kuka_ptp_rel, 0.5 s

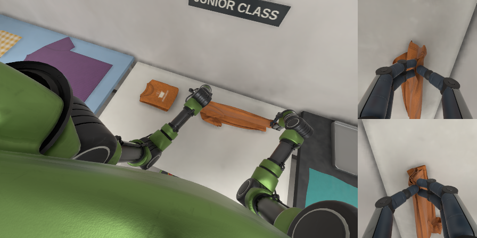R joints 19 6 93 21 -50 154, 603 -360 138, 23 0 -97, -97 -1 -23, 0, tips 0 -6 141, 12 7 144, -12 6 144. L joints -22 5 94 -22 -51 -152, 589 67 139, 22 0 -97, 97 1 22, 0, tips 0 7 141, 12 -10 144, -12 -9 144. Torso joints 748. Base. Camera 89 21 930, 38 16 -91, 38 -93 0

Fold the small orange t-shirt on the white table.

R: PTP_REL {A1 1.79, A2 -4.37, A3 -0.51, A4 7.49, A5 7.20, A6 -7.67}
L: PTP_REL {A1 -1.99, A2 -4.50, A3 -0.60, A4 -8.12, A5 7.44, A6 8.33}
L: SET_thumb({thumb_x 0.0, thumb_y -0.9, thumb_z 0.0})
